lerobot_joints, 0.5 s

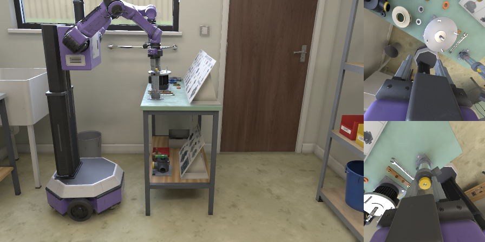R joints 135 8 42 93 -20 -70 102, 499 -47 978, 0 0 -100, -54 -84 0, 38. L joints 157 49 34 102 94 105 -164, 470 300 1117, 0 0 -100, 31 -95 0, 60. Torso joints 731. Base. Camera 511 -1913 1248, 8 95 -32, 100 -8 2
{"right_j1.pos": 134.9, "right_j2.pos": 7.8, "right_j3.pos": 41.5, "right_j4.pos": 93.0, "right_j5.pos": -19.7, "right_j6.pos": -70.2, "right_j7.pos": 102.3, "right_grip.pos": 41, "left_j1.pos": 157.2, "left_j2.pos": 48.7, "left_j3.pos": 34.4, "left_j4.pos": 101.6, "left_j5.pos": 94.4, "left_j6.pos": 105.5, "left_j7.pos": -164.1, "left_grip.pos": 64, "t1.pos": 731.2, "forward.pos": 0.0, "left.pos": 0.0, "turn_left.pos": 0.0}

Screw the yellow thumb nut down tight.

{"right_j1.pos": 123.9, "right_j2.pos": 17.4, "right_j3.pos": 55.8, "right_j4.pos": 92.9, "right_j5.pos": -33.2, "right_j6.pos": -81.5, "right_j7.pos": 48.2, "right_grip.pos": 41, "left_j1.pos": 157.2, "left_j2.pos": 48.6, "left_j3.pos": 34.4, "left_j4.pos": 101.6, "left_j5.pos": 94.4, "left_j6.pos": 105.5, "left_j7.pos": -164.2, "left_grip.pos": 64, "t1.pos": 730.9, "forward.pos": -0.1, "left.pos": 0.0, "turn_left.pos": 0.0}
